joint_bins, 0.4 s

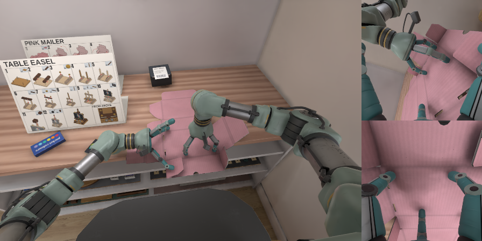R joints 62 31 -77 96 101 -109 38, 486 -141 796, 0 1 -100, 50 87 1, 121, tips 0 -68 147, 59 34 146, -60 35 146. L joints 35 24 -51 76 145 -62 -18, 486 -39 855, 0 -100 -9, -84 5 -53, 142, tips 0 109 127, 95 -55 129, -96 -55 129. Torso joints 372. Base. Head -8 49. Camera 99 -11 1404, 65 -9 -75, -14 -99 0

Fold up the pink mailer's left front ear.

128 128 128 128 128 128 128 220 128 128 128 128 128 128 128 128 128 124 145 131 145 118 126 123 255 128 128 128 128 128 128 128 128 128 128 128 128 128 128 128
